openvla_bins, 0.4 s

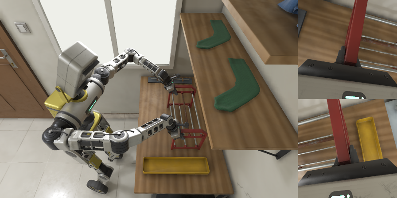R 208 231 1088, 54 56 63, -1 75 -66, 17. L 207 -49 1329, 54 54 65, 1 77 -64, 17. Base. Camera 1163, 0 -65 -76

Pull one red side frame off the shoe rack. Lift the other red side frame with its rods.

128 141 116 128 128 128 2 128 115 140 128 128 128 1 128 128 128
